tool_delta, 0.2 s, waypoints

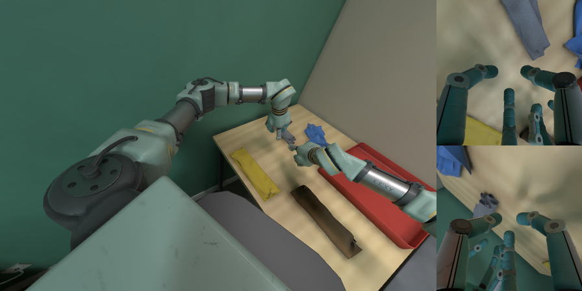R 349 521 392, 9 74 67, -88 37 -29, 25, tips 0 -21 147, 18 10 147, -17 10 147. L 286 503 495, 29 95 12, 89 -31 32, 38, tips 0 27 146, 23 -14 147, -23 -14 147. Base. Camera 590, 0 77 64, 100 0 0

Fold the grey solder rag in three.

R500500500500500500501t500500500i500501500m500500500 L496521519490504484501t500500500i500500500m500500500 B500500500
